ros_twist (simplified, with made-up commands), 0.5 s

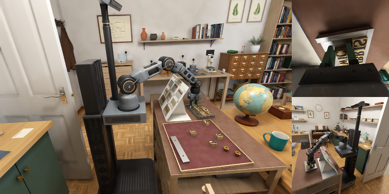R 609 183 40, 1 0 -100, 99 12 0, 33. Base. Camera 153 -907 574, 3 93 -38, 100 -5 -3

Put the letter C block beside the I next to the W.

twist: {linear: {x: 0.005, y: -0.001, z: -0.007}, angular: {x: 0.00, y: 0.01, z: 0.00}}
gripper: {position: 0.048}
cmd_vel: {linear: {x: 0.000, y: 0.000}, angular: {z: 0.000}}
